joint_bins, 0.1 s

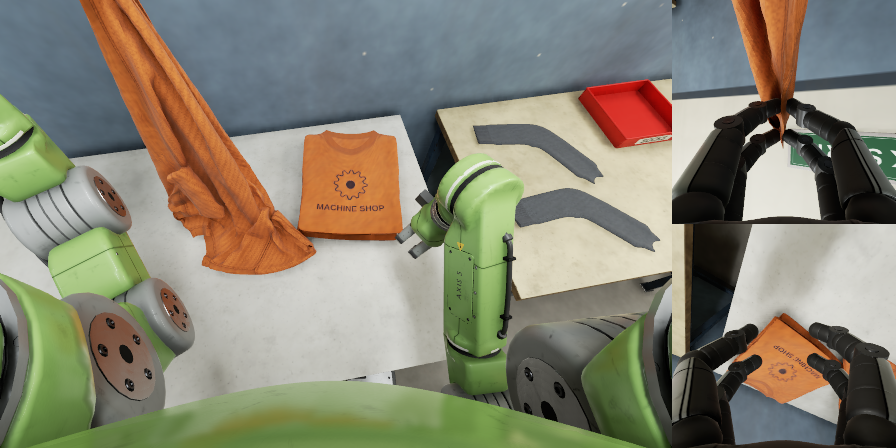R joints -6 -49 70 111 109 158 -14, 364 -174 211, 26 0 -97, -63 76 -17, 50, tips 19 -33 147, 18 33 147, -18 33 147, -18 -33 146. L joints 33 27 66 80 156 155 19, 555 325 602, 85 -18 -50, 20 98 0, 0, tips 19 8 148, 18 -8 149, -18 -10 148, -18 6 149. Torso joints 747. Base. Head 0 63. Camera 95 0 773, 45 0 -89, 0 -100 0

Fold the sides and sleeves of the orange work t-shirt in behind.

128 128 128 128 128 128 128 100 128 128 128 128 128 128 128 128 128 128 128 128 125 128 129 127 126 129 127 0 128 128 128 128 128 128 128 128 128 128 128 128 128 127 131 128 128 128
